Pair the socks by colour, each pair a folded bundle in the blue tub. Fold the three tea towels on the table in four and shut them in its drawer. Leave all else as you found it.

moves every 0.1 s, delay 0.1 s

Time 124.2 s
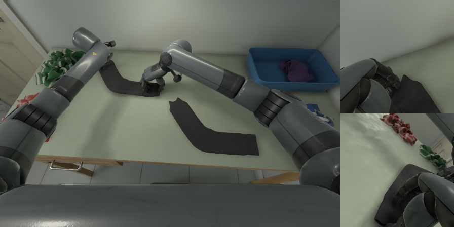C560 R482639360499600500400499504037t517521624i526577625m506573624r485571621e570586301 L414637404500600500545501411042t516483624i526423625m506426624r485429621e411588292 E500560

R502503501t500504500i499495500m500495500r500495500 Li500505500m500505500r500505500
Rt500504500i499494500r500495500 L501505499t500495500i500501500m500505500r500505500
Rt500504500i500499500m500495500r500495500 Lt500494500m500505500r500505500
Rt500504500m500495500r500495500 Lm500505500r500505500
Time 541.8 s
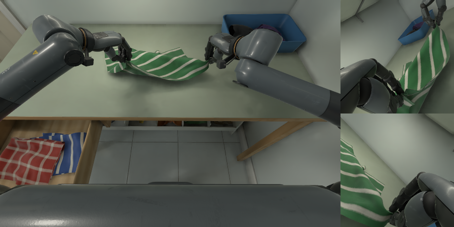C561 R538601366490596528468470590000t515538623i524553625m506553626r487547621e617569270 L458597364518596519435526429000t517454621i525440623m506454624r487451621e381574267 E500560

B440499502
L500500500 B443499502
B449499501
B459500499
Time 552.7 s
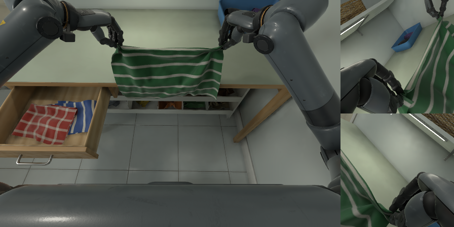C561 R547586369490596525463473589000t515538623i524553625m506553626r487547621e604591272 L454585370518596520434527430000t517454621i525440624m506454624r487451621e382570272 E500560

R500514532504500501500 L499514532503500497500
R500513532504500501500 L500514532503500498500
R500513531504500502500 L500513531503500498500
R501512531504500502500 L500513529503499498500
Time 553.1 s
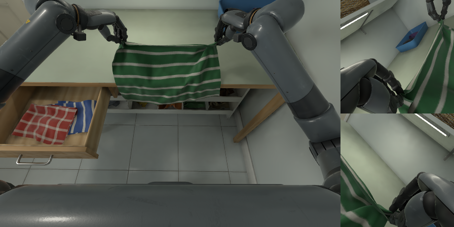C561 R547591381488595529463469588000t515539623i524553625m506553627r487547621e599592276 L454590382521595523435531431000t517454621i525440624m506454624r487451621e388574280 E500560

R500512529503500501500 L500513528503499498500
R500512528502501501500 L500513528
R500512527502501501500 L500514527501500499500
R501513527502500501500 L500513526
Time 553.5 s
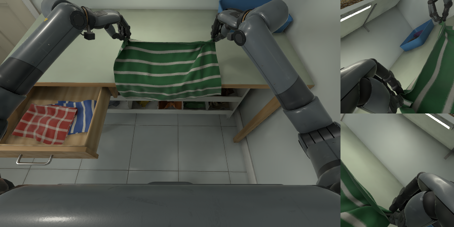C561 R547597394487594531464466587000t515539623i524553625m506553627r487547621e594592282 L454596395524594525436535431000t517454621i525440624m506454624r487451621e395577287 E500560

R500513526 L500513525502500499500
R500512525502500500500 L500513525
R500512524 L500512524
R501511522 L500511522501500500500
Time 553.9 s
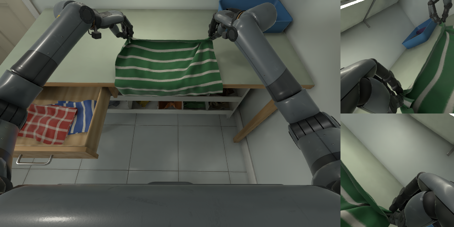C561 R547604407486593533464464586000t515539623i524553625m506553627r487547621e589590288 L454603407525593526437536432000t517454621i525440624m506454624r487451621e404577294 E500560

R500508515501500501500 L500508515
R500504508 L500505508
R500501503t505525490i499485494m500489494 L500501503501499500500
R500499500501501500500t503517494i499489496m500491496
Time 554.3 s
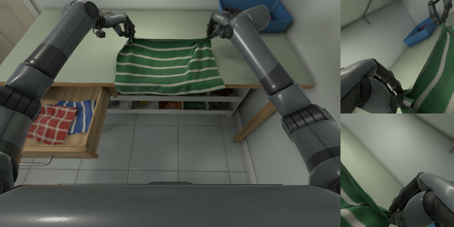C561 R547607411486593534464463586000t515539623i524554625m506553627r487547621e587589291 L454605412525593527437537432000t517454621i525440624m506454624r487451621e407577297 E500560

Rt503514495i499491497m500492496
R500500500
hold
hold
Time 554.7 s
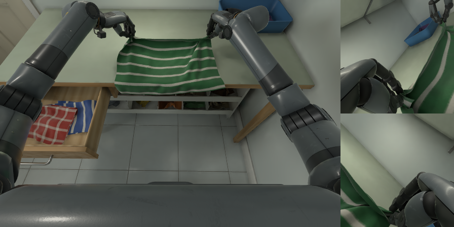C561 R547606411486593535465463586000t515538624i524554625m506553627r487547621e587589291 L454605412525593528437537432000t517454621i525440624m506454624r487451621e407577297 E500560

hold
hold
hold
hold
